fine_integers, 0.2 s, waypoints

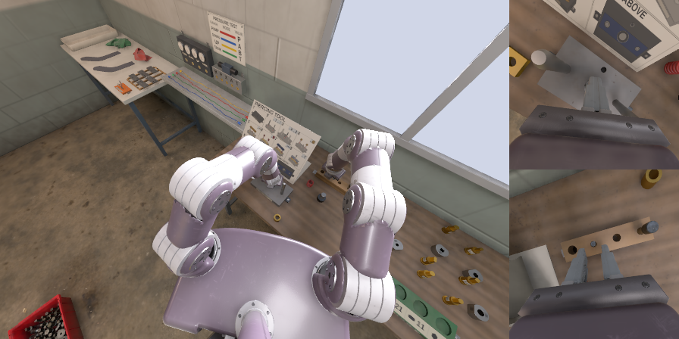R 574 -272 91, 34 -25 -90, -58 -81 0, 28. L 486 21 72, 43 -3 -90, -8 -100 0, 0. Base. Camera 12 14 892, 53 12 -84, 21 -98 0
57445,-27167,9093,27976,-9028,6249,2839,48552,2068,7201,30488,-1204,6860,0,0,0,0

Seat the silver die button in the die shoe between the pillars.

57377,-27157,9124,27972,-9024,6248,2839,48480,2086,5931,30487,-1198,6861,36,6,-6,1
